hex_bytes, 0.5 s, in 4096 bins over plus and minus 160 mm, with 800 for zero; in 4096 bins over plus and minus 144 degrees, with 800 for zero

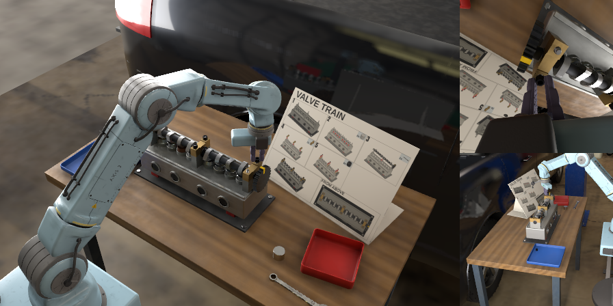R 81 834 982, 1 100 0, -100 1 -6, 12. Base. Camera 1030, 0 64 77, 100 0 0

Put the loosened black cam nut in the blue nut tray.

7BD8297FD8018004AAFFF800800800
